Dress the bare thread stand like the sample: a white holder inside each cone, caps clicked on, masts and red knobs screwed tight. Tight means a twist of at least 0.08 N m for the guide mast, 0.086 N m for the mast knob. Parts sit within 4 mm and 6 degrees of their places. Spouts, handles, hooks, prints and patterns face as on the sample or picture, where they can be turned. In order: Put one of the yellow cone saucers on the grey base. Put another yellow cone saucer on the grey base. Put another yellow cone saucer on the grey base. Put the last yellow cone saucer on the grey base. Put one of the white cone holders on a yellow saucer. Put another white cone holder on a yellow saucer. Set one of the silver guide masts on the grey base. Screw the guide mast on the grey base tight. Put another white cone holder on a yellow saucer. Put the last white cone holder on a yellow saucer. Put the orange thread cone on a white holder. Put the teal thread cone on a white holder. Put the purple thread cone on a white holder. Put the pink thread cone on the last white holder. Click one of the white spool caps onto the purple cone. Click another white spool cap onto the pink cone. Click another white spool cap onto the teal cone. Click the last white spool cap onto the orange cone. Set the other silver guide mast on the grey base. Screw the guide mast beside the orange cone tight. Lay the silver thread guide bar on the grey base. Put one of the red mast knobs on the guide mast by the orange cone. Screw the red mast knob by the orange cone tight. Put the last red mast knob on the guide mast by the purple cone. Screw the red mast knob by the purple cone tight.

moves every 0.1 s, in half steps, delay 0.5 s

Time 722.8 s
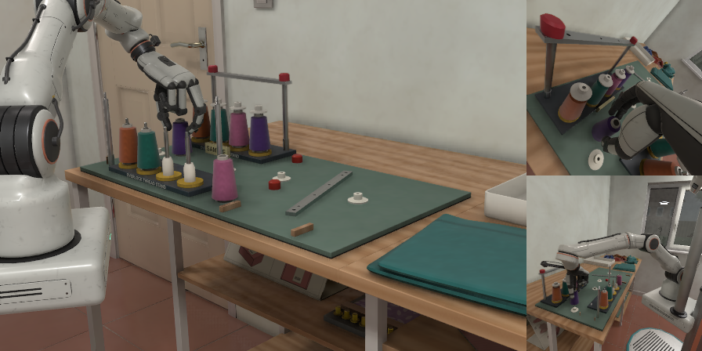C517 R443600696500600500590500456048t521532676i534601678m509600678r486557594l470555585e401519604

Rt502510497m500494498r500500496l501500496
Ri499497499r500500496
R500496498t501510498i499495499m500494498r500500496l501501496
R500478496t500510498r500500496
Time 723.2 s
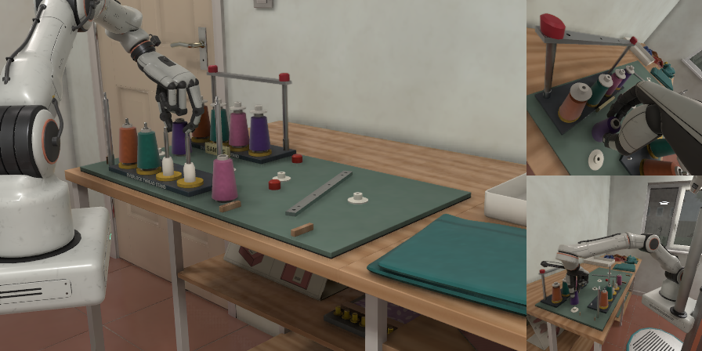C517 R443600696500600500590500456035t521536677i534592678m509593678r486557594l470555585e401519604

R501458492r500501496l501501497
R505444470t500512498i500495499m500493498r500501496l500501497
R509442445i500494498r499501496l500501497
R512442423t500514497r499501496l500501497
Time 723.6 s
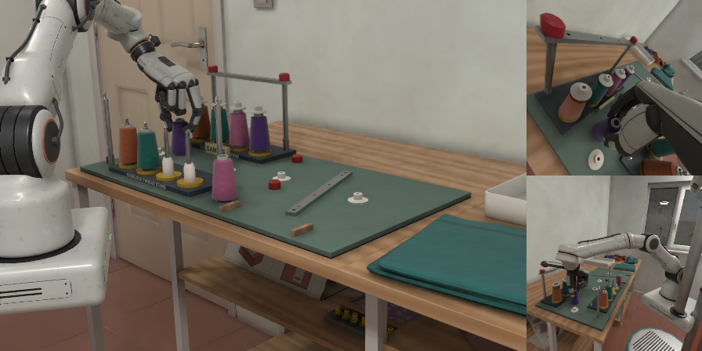C517 R443600696500600500590500456033t522538676i533593678m509592678r486557589l470556580e401519604

R512448413m499492497l500501497
R515450409498500500500r500502498l500501498
R515452407r500502498
R515456407
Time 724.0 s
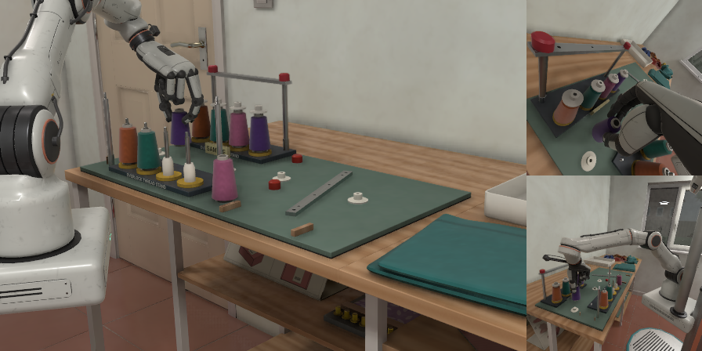C517 R443592692500600500590500456033t522538676i534592678m509592678r486558584l470557576e401515601

R515460405r499502499l500501499
R515462403498498500500
R518464401
R518466401
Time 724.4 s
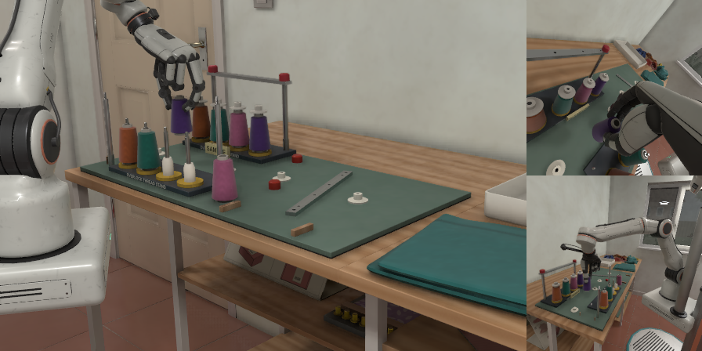C517 R447579672500600501590500457032t521538676i534591677m508592678r486559581l469559573e401495580

R515468403
R515468403496500500500
R516470401
R515472405
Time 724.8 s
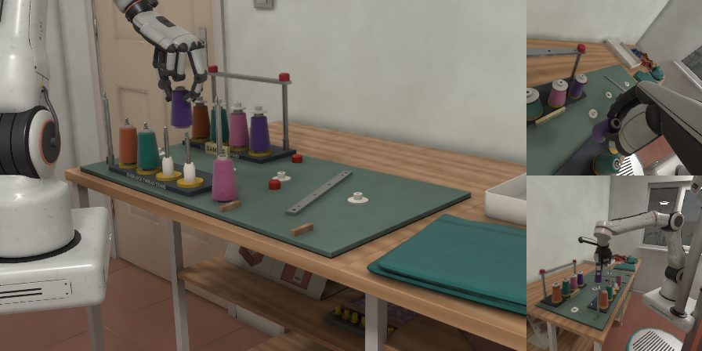C517 R449572654500600501591500458032t521538676i534591677m508592678r485561580l469560572e400488565

R514476415
R510494441
R505514468
R503516488
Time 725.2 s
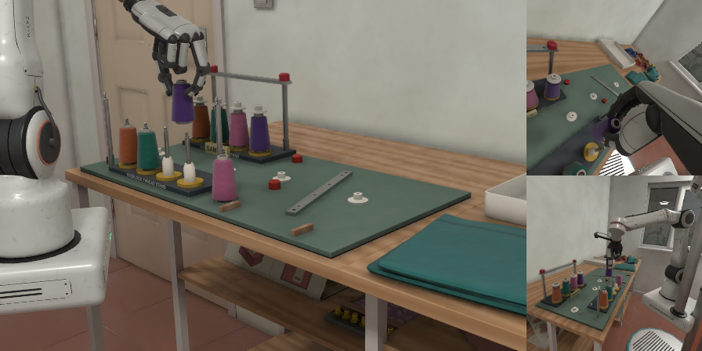C517 R453566633500600501591500458032t521538676i534591677m508592678r485561580l469560572e398482545

R503506494
hold
hold
hold
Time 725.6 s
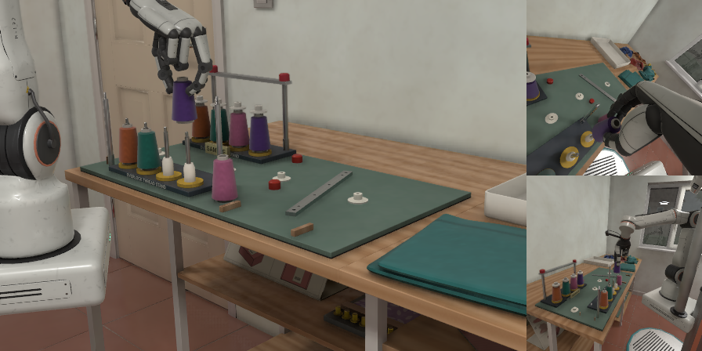C517 R455563618500600501591500458032t521538676i534591677m508592678r485561580l469560572e395481529

R500508498
R500518498500500498500
R502524496
R500528498
R500540498
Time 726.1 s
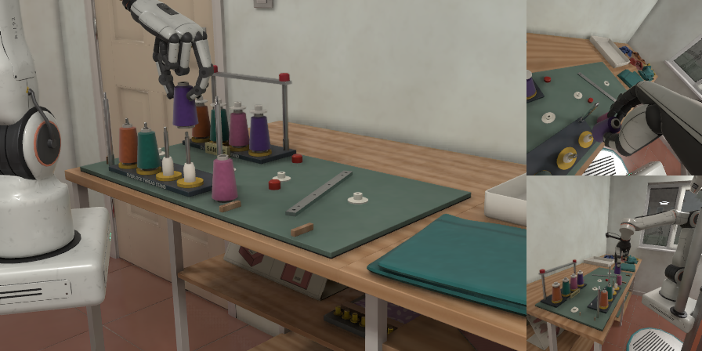C517 R455565617500600499591500458032t521538676i534591677m508592678r485561580l469560572e394481529

R500554498
R500564496
R500568496
R500566498
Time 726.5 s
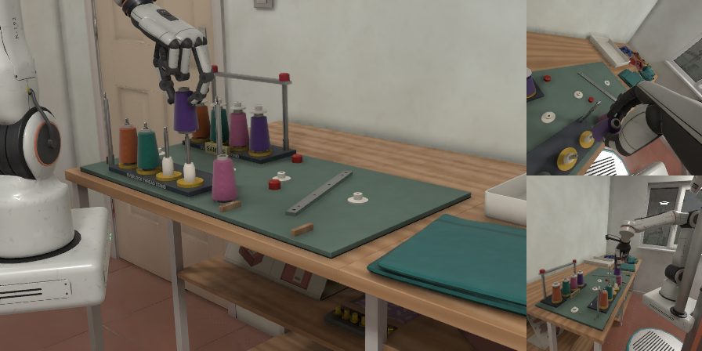C517 R456568617501600499591499458032t521538676i534591677m508592678r485561580l469560572e395481530

R500560498
R500546498
R498530496
R498512496
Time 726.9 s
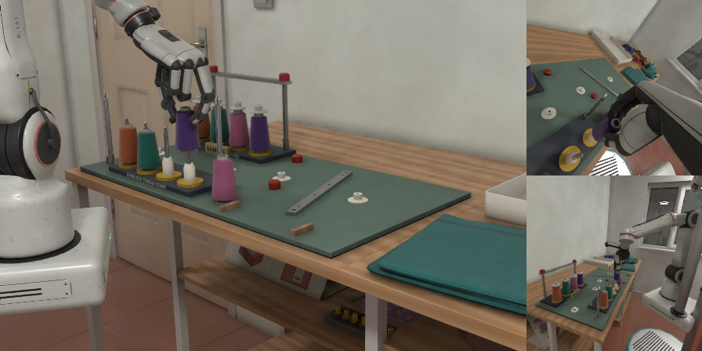C517 R456580617501600499591499458032t521538676i534591677m508592678r485561580l469560572e396481533

R500502498
hold
hold
Rt501511497i499496499m500494498
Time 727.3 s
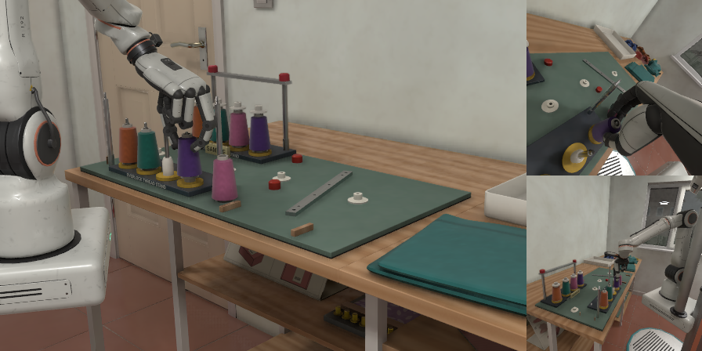C517 R456593617501600499591499458032t521538676i534591677m508592678r485561580l469560572e397481539

R500502498t500504500i500499500m500498500
Rt500499500i500501500m500501500
R500500498t500499500i500501500
R500498498t500498500i500502500m500502500
Rt500498500i500503500m500502500
R500496498t500495500i500506500m500507500r500499502l500499502
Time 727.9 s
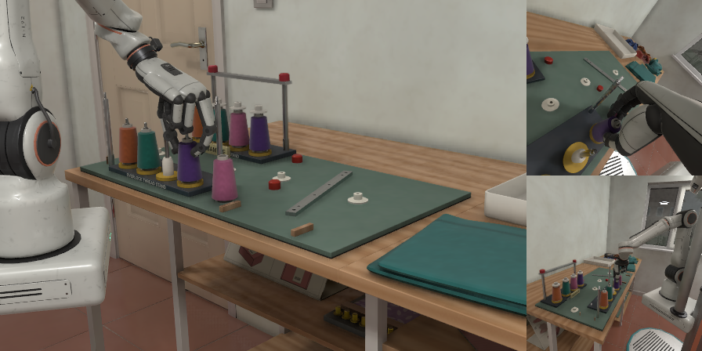C517 R455595617501600499591499458032t521538676i534591677m508592678r485561580l469560572e397481539

Rt500491500i500511500m500512500r500500505l501496504
R500498498r500499506l502495506
Rr501495506l501499505
Ri500502501r500496506l501500504
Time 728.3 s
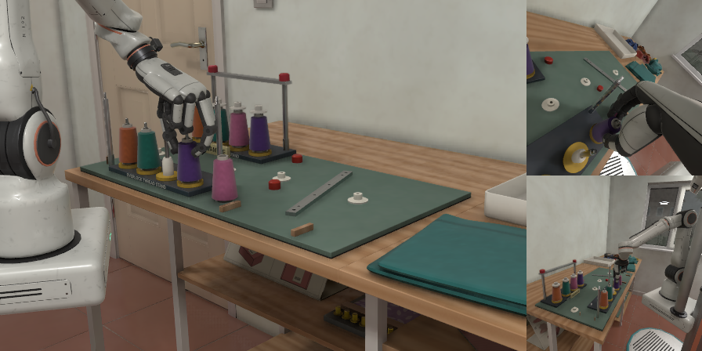C517 R456595617501600499591499458037t521536677i534593678m508594678r485561580l469560572e397481539

R500484498r500499507l501499504
R500462498l501498504
R500436498r500500503l500500503
R500416498r500500501
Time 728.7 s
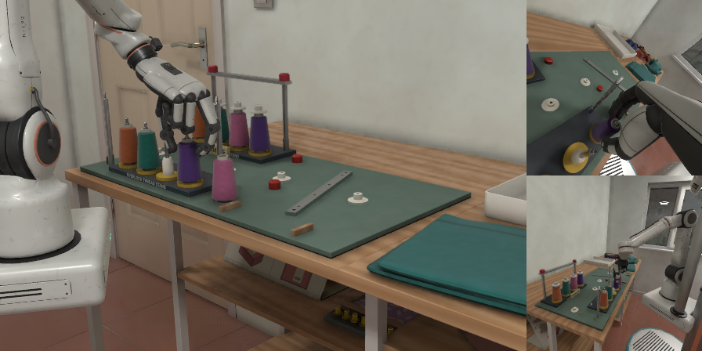C517 R456594617501600499591499458056t521527677i534604678m509606678r486560585l470555577e397481539

R502402498l500501502
R503396494
R516406477500502500500
R535424453498506500500
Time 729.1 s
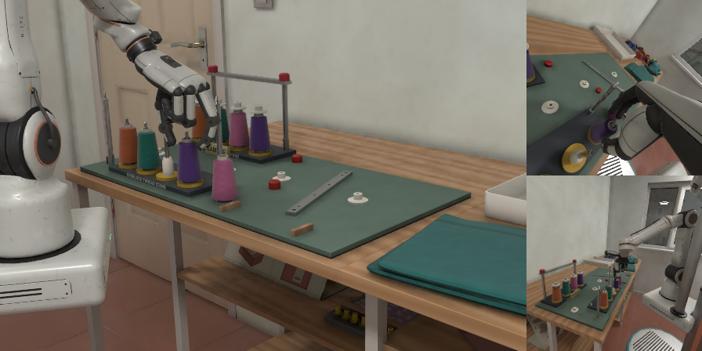C517 R456589617501600499591499458058t521526677i534606678m508606678r486557593l470554583e397481537

R551456431498508502500
R560486419498508502500
R555524427498508500500
R542562444498508498500
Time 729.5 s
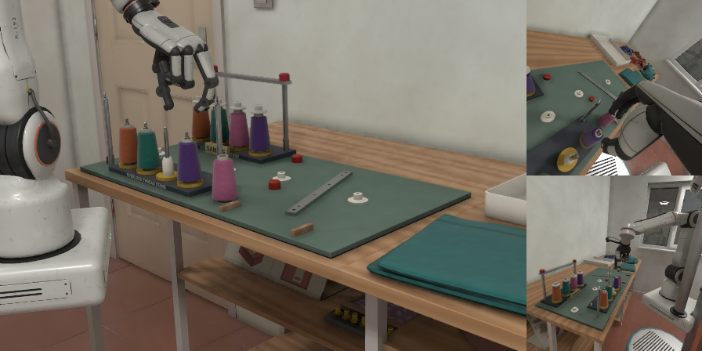C517 R456568616501600500591499458058t521526677i534606679m508606678r486557594l469555585e395481530

R524588464
R510596485
R503584494
R498560498
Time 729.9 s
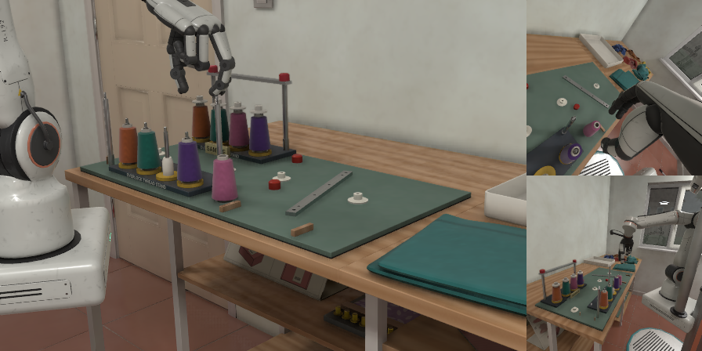C517 R467561602500600499588500453058t521526677i534606679m508606678r486557594l469556585e391481522

R498534498
R500516498
hold
hold
